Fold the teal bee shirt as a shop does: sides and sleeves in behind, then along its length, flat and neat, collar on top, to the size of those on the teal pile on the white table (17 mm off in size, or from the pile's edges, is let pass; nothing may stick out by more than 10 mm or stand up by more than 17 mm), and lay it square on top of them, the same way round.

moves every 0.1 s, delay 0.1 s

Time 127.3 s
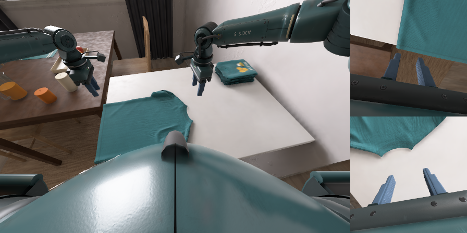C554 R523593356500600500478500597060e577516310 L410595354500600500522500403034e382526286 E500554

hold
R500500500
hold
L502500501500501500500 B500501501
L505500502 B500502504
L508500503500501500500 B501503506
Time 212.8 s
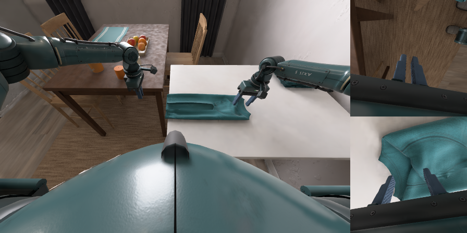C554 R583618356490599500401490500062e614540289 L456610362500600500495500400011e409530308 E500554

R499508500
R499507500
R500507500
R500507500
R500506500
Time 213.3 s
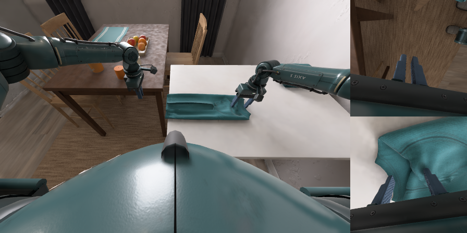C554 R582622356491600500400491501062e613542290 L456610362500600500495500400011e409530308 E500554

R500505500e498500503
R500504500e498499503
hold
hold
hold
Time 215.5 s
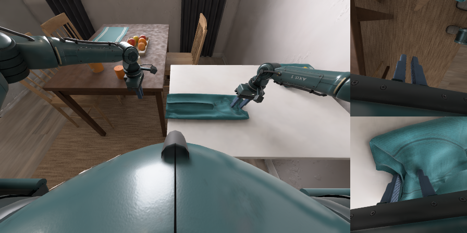C554 R579622356480598501402480500038e614542289 L456610362500600500495500400011e409530308 E500554

R498503498499500501490
R497502499
R497501499499500501495
R497501499
R497501500500500500495
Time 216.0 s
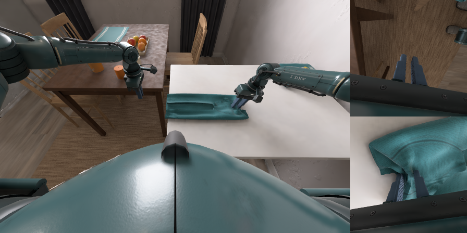C554 R578622356479598500402479500023e614543290 L456610362500600500495500400011e409530308 E500554

R496501500
R497500500500500500495
R498500500
R498500500
R498500500500500500493
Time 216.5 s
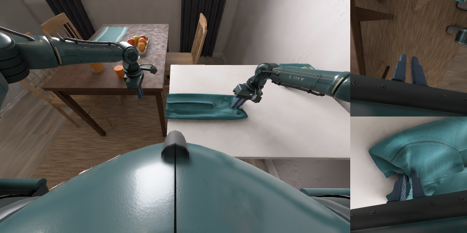C554 R577622356480598500402480500014e613542290 L456610362500600500495500400011e409530308 E500554

R499500500500500500493
hold
R500501500
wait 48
R499498500
R497494500
R495490501
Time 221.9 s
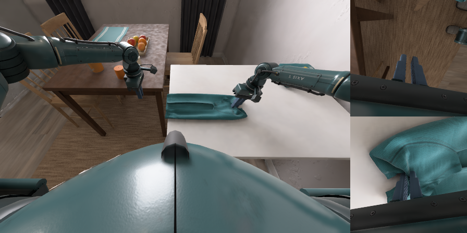C554 R576621356480598500402480500007e613542290 L456610362500600500495500400011e409530308 E500554

R494487501
R492484500
R491483500
R490483501
R490484501
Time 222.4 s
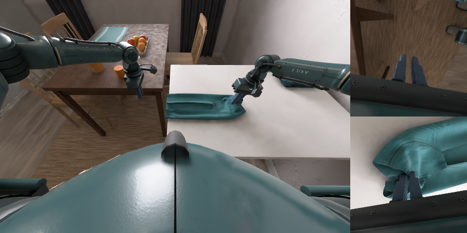C554 R572614356480598500402480500007e613539290 L456610362500600500495500400011e409530308 E500554

R489484500500500499500
R489484500
R488484500500500499500
R487485501
R487486501500500499500e494491506
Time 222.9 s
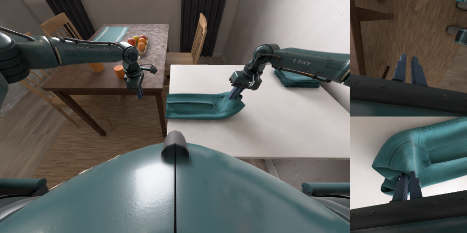C554 R565604356481598500402481501007e612535292 L456610362500600500495500400011e409530308 E500554

R487487501e494490506
R486489500500500498500
R486490500500500497500
R485491501500500496500
R484491501500500495500
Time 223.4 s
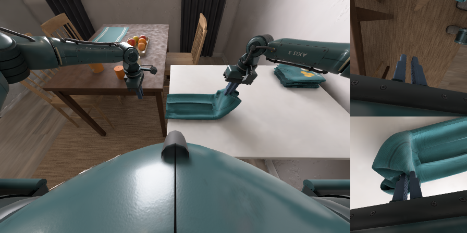C554 R558599356485599501401485501007e609532294 L456610362500600500495500400011e409530308 E500554

R484491501500500495500
R483491501500500496500
R482492501500500496500
R482493501500500495500
R483495501500500495500
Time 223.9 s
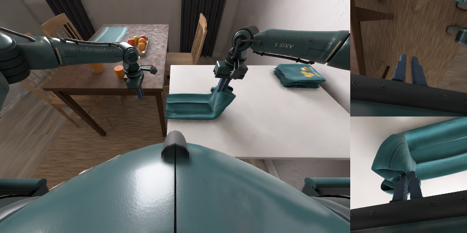C554 R548594357495600501400495501007e600528301 L456610362500600500495500400011e409530308 E500554

R484496501500500496500
R487497500
R491497500500500498500
R495498500
hold
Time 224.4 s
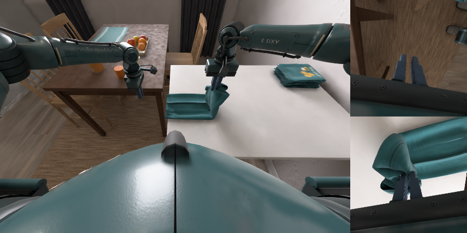C554 R542592357500600500400500501007e595526304 L456610362500600500495500400011e409530308 E500554

hold
hold
R497501500
R493501500500500499500
R489501501500500498500
R486502501500500497500
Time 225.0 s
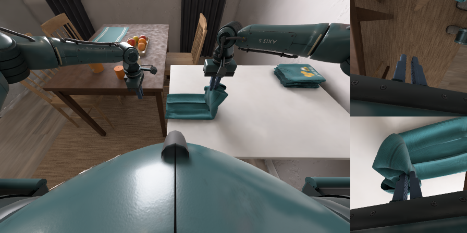C554 R540593357501600500400501501007e592526306 L456610362500600500495500400011e409530308 E500554

R484503501500500497500
R483504500500500497500
R483505500500500496500
R483506501500500496500
R483506501500499497500
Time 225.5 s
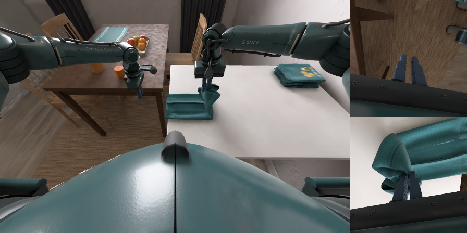C554 R532594357507600500400507501007e585527309 L456610362500600500495500400011e409530308 E500554

R484506500500500497500
R486506500500500497500e481500506
R486507501500500497500e481499505
R486507501500500497500
R486509500500500497500
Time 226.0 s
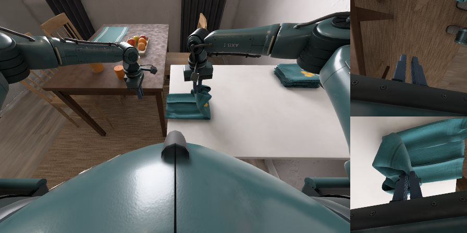C554 R523598358513599500401513501007e575527313 L456610362500600500495500400011e409530308 E500554

R486510500500500497500
R486510501
R487512501501500498500
R489513500501500498500
R489513500500500498500
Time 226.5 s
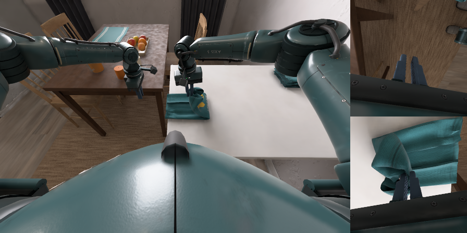C554 R515604358518598500402518501007e563531315 L456610362500600500495500400011e409530308 E500554

R489513500500500498500
R489514500500499498500
R490514501
R491514500
R493512500
